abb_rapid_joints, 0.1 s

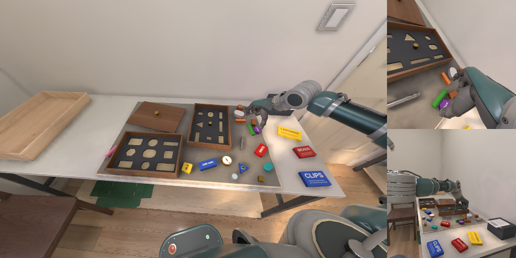R joints 69 93 -72 111 81 -52 13, 471 -405 88, -1 -2 -100, 99 14 -1, 55, tips 15 -1 125, 15 94 125, 6 43 74, -10 40 66, -21 39 59. Torso joints 577. Base. Head -14 49. Camera 127 -25 516, 64 -16 -75, -25 -97 0
MoveAbsJ [68.8,93.4,-71.6,111.2,81.3,-51.6,12.8], vmax, fine, tool0;
g_MoveTo 54.6;
Set_thumb [14.9,-0.8,124.6];
Set_index [15.2,94.2,125.1];
Set_middle [6.1,43.5,74.3];
Set_ring [-9.8,40.4,66.2];
Set_little [-21.1,39.4,59.4];
Set_torso [577.1];
Set_base [0.0,0.0,0.0];
Set_head [-14.4,48.9];

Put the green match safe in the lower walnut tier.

MoveAbsJ [68.2,94.1,-71.4,113.6,74.2,-53.0,25.9], vmax, fine, tool0;
g_MoveTo 54.5;
Set_thumb [15.0,-0.7,124.7];
Set_index [15.3,94.1,125.6];
Set_middle [6.1,43.7,73.7];
Set_ring [-9.9,39.8,66.0];
Set_little [-20.8,39.4,59.4];
Set_base [0.1,0.0,0.0];
Set_head [-14.3,48.9];
